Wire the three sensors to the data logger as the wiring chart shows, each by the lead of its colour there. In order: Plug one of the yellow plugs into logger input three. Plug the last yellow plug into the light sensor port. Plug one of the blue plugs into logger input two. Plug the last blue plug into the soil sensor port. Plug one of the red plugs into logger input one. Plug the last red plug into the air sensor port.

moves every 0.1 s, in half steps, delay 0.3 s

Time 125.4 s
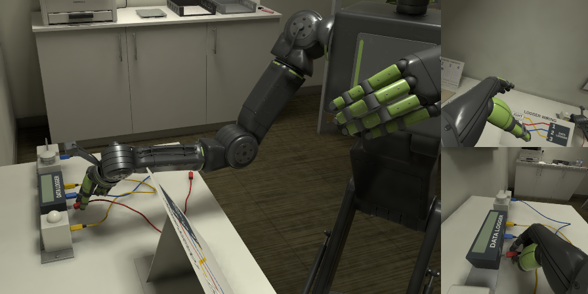C526 R413667507451587492488502599000t504537623i517555625m507545562r490543556l478542551e508633519 L541557400435565540563516576096t515512623i521394624m504394625r487393622l472396602e626597408

R522512517498472503500
R523516506507472511500
R521516496510474516500
R518518494509476512500
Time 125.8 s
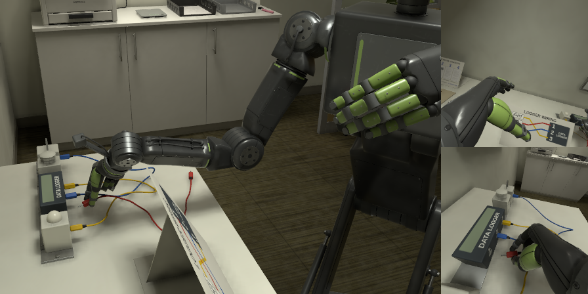C526 R418669511458588480473508596000t504537623i517555625m507545562r490543556l478542551e514638527 L541557401435565540563516576096t515512623i521394624m504394625r487393622l472396602e626597408

R514522496505480504500
R506522499502486501500
R503518502500492500500
R502508501
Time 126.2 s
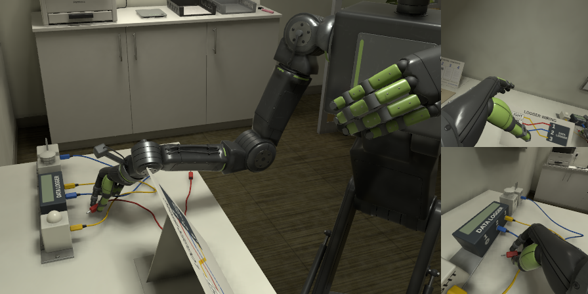C526 R421673510455586478456500590000t504537623i517555625m507545562r490543556l478542551e521642534 L541557401435565540563516576096t515512623i521394624m504394625r487393622l472396602e626597408

hold
Rt506513497i501488496
Rt506515496i502486495
Rt504511497i501489496
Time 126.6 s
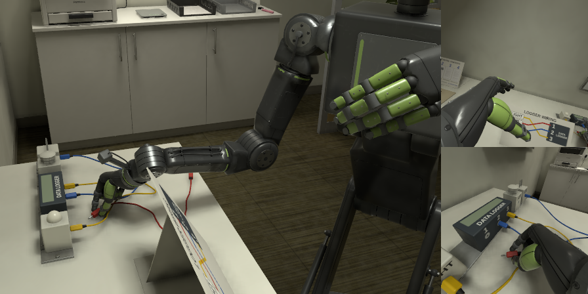C526 R421676510456586476453500588000t504537623i517555625m507545562r490543556l478542551e522643535 L541557401435565540563516576096t515512623i521394624m504394625r487393622l472396602e625597408

R502500501t502503499i500497499
R503496502t501498500i499502500
R503492502t501496500i499504500e498500506
R503486502t502495500i499506499m500500501r500500501
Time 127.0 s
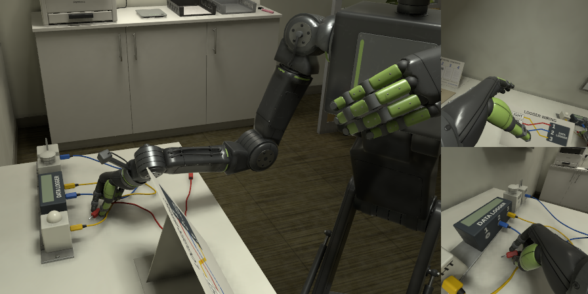C526 R421675510456586476453500588000t503537623i518555626m507545562r490543556l478542551e522643535 L541557400435565540563516576096t515512623i521394624m504394625r487393622l472396602e625597408

R508474503t507482501i498519499m500500502r500497503l500500503
R509462505499500502500t509481501i499520500m500499507r500498506l501498505
R509458505t508486501i499514500r500499504l501497504
R510458503500496500500m499500506r500500503l501498504
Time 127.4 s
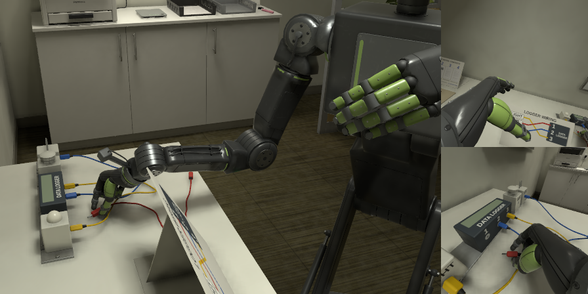C526 R422673510456587476453500588011t506529623i516564625m507545563r490542557l478542552e522643536 L541557401435565540563516576096t515512623i521394624m504394625r487393622l472396602e625597408

R509462495500488500500t502499500m499500505r500500502l500499504
R507472488502482501500r500500502l500500503
R506502489500482500500t501500500m500500503r500500502
R505528494500488500500r500500502
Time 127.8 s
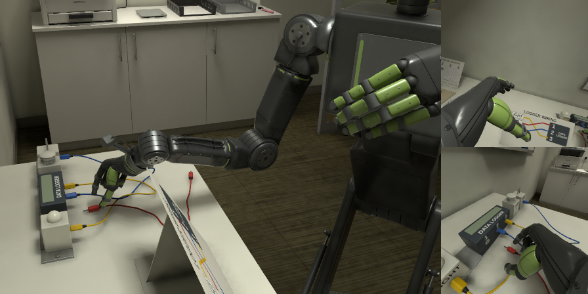C526 R423665510456586474449500586031t514515624i516578625m506544572r490540562l479539558e522643537 L541557401435565540563516576096t515512623i521394624m504394625r487393622l472396602e625597408

R501532498500494500500r500500502
R501524498r500500502
R502512501
hold
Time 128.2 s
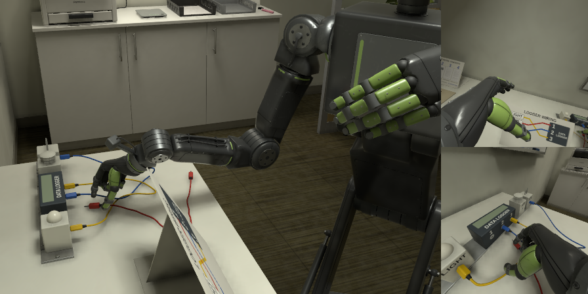C526 R424668508459586471441500581031t514515624i516578625m506544574r490540565l478539559e524644539 L541557401435565540563516576096t515512623i521394624m504394625r487393622l472396602e625597408

hold
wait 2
R500502503500504500500t501505500i500495500
R499506507500512500500e493498492
R497504510500518500500
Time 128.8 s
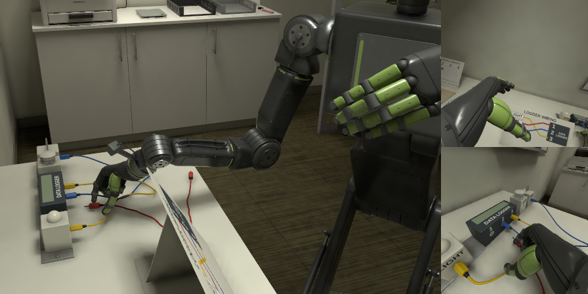C526 R424670508459586470441500581031t514515624i516578625m506544574r490540566l478539559e524644539 L541557401435565540563516576096t515512623i521394624m504394625r487393622l472396602e625597408

R496502512500522500500
R494500513500528500500t500508499i500492499m500500498r500500498l500500499
R495498516500532500500t500502500i500497500m500499500r499500500l501500500
R494498518500534500500t501510498i501490498m500500498r500500498l501500499
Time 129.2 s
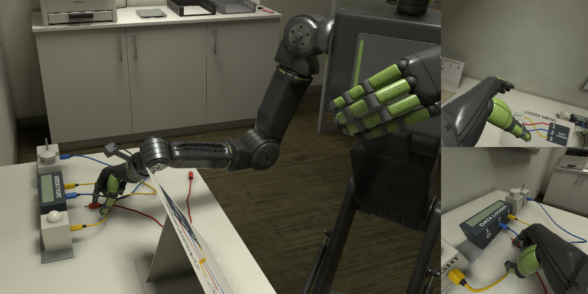C526 R423672510456586475451500587024t515520624i516574625m506544574r490540566l478539559e523643536 L541557401435565540563516576096t515512623i521394624m504394625r487393622l472396602e625597408

R494498518501536498500t500498501i499503501m500500501r500500501l500500501
R492498517501536498500i499505501
R493498515500532500500i498508501l500500501
R495498516500526500500
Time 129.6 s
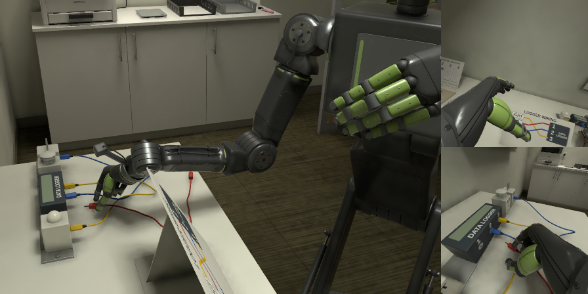C526 R421672514452587487474500597013t516527623i516566624m506544573r490540565l479539559e519641529 L541557400435565540563516576096t515512623i521394624m504394625r487393622l472396602e625597408

R496498515500522500500t500499500i499504501
R497498510500516500500
R498498506500512500500
Ri500501500
